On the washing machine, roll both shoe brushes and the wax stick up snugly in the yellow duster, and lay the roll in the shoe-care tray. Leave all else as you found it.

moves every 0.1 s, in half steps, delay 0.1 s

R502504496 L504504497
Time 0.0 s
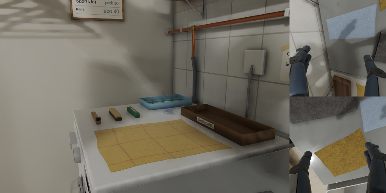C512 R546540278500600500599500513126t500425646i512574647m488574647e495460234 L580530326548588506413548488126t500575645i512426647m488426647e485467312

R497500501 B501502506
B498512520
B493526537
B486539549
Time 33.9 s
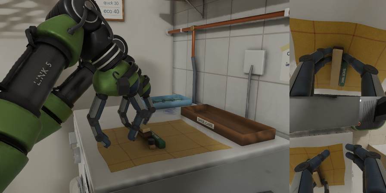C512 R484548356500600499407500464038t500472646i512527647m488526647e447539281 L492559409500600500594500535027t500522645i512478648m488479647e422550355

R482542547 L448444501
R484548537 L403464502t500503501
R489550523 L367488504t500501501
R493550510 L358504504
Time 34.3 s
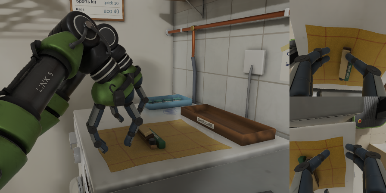C512 R482555363500600499407500464038t500472646i512527647m488526647e446538282 L481552410500600500594500535038t500528645i512473647m488473647e418551355

R496544503 L383530503
R498538499 L420556501i500501500
R499530497 L456566499
R501524498 L481558497
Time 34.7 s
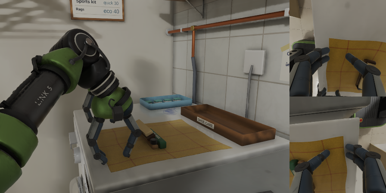C512 R481562364500600500407500464038t500472646i512527647m488526647e445540280 L465559411500600500594500535038t500528646i512473647m488473647e407555349

R499514497 L492538498
hold
hold
hold
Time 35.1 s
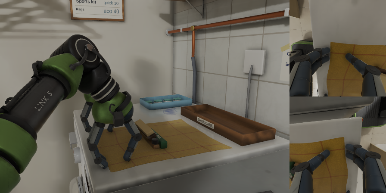C512 R481564364500600500407500464037t500472645i512527647m488526647e445540280 L464564411500600500594500535038t500528646i512473647m488473647e405556346

R499504497m500501500 Lt500501500
Lm500501500
hold
Rm500501500
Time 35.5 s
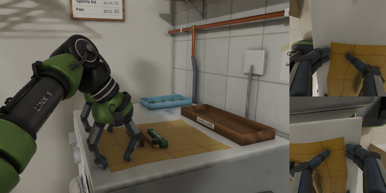C512 R481564364500600500407500464038t500472645i512527647m488526647e445540280 L464564411500600500594500535038t500528645i512473647m488473647e405556346

hold
L501490498t500498500i500501500m500502500
Rm500501500 L501470498t500493498i500505499m500505499
L514450494t500487497i500510498m500509498
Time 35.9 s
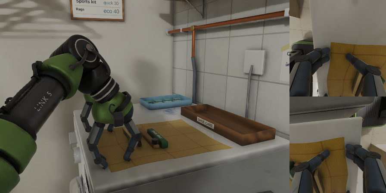C512 R481564364500600500407500464038t500472645i512527646m488527646e445540280 L464563411500600500594500535034t500526645i512475646m488475646e406556347

Rm500501500 L537438487t500485495i500512497m500512497
L565444481t500504502i500498501m500498501
L586460475
Rt500499501 L590478475t500510503i500493502
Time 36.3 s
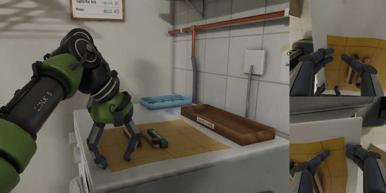C512 R481564364500600500407500464038t500472645i512527646m488527646e445540280 L473554409500600500594500535026t500522645i512479646m488478646e413553352

L580488477
L560492483
L535494488
hold
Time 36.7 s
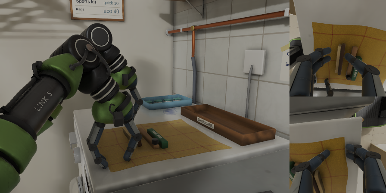C512 R481564364501600500407501464038t500473646i512527646m488527646e445540280 L484553406500600500594500535033t500526645i512476647m488476647e419551354

Rm500499500
hold
Rt500498500
L500500496t500503500i500496500m500496500
L503508479500502500500
Rt500498501 L509520460
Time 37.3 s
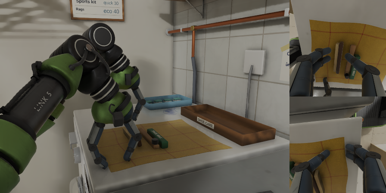C512 R481564364501600500407501464038t500472645i512527646m488527646e445540280 L484553405500600500594500535036t500527646i512474647m488474647e419551353

Rm500501500 L510532452500504500500
L509540460
L501532471
L493520483
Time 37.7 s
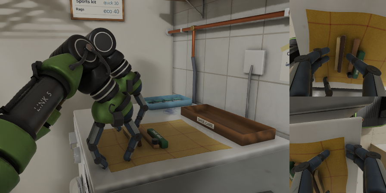C512 R481564364501600500407501464038t500472646i512527646m488527646e445540280 L486558399500600500594500534039t500529646i512472647m488472647e416553348

L484502488
L478492489
L477486489
L475484488
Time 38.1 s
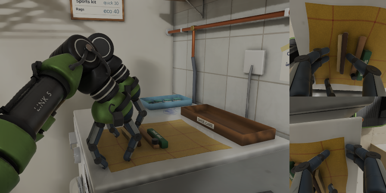C512 R481564364501600500407501464038t500472646i512527646m488527646e445540280 L484559397500600500594500533040t500529646i512472647m488472647e413554347

L472486489
L471488490
L478482505
L488472521
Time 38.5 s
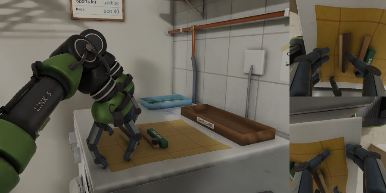C512 R481564364501600500407501464038t500472646i512527646m488527646e445540280 L479557396500600500594500533040t500529646i512472647m488472647e412555346

L498470541
L506478552
Rt500498500 L506488543
hold
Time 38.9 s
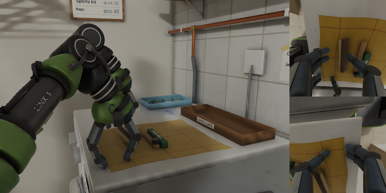C512 R481564364501600500407501464038t500472646i512527646m488527646e445540280 L479553402500600500594500533040t500529646i512472647m488472647e415553351

L500498509
hold
hold
hold
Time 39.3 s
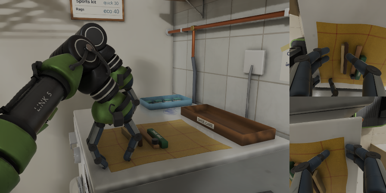C512 R481564364501600500407500464038t500472645i512527646m488527646e445540280 L479553404500600500594500533040t500529646i512472647m488472647e416552352

Rt500498501
hold
L501498498
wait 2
L518506482500498500500
L532512467500496500500
L540524459500494500500
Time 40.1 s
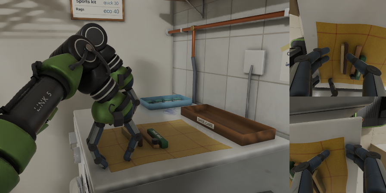C512 R481564364501600500407501464038t500472645i512527646m488527646e445540280 L481553403500600500594500534040t500529646i512472647m488472647e416552351

L536530462
L524536474501496498500
L512538484
L503528490
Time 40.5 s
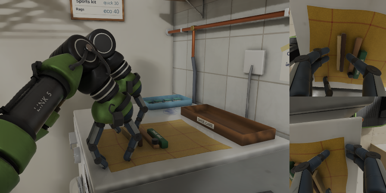C512 R481564364501600500407501464038t500472645i512527646m488527646e445540280 L486558398500600500593500536040t500529646i512472647m488472647e415553347

L498516495
L493502496
L489496495
L486492493
